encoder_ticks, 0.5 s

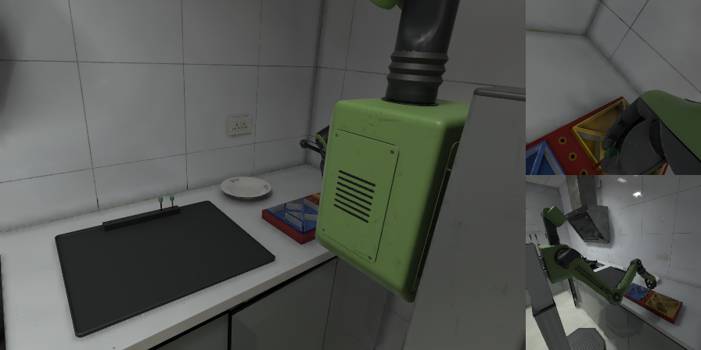R joints 25 33 101 -106 56, 529 -427 115, 1 0 -100, 44 -90 0, 6, tips 15 37 125, 24 58 125, 7 58 125, -10 43 56. Torso joints 676. Base. Camera -177 409 550, 74 -57 -36, -60 -80 6
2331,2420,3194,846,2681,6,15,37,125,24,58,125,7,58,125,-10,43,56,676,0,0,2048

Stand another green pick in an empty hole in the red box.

2308,2412,3188,880,2701,0,16,47,122,23,55,124,6,52,123,-10,43,56,676,0,0,2048
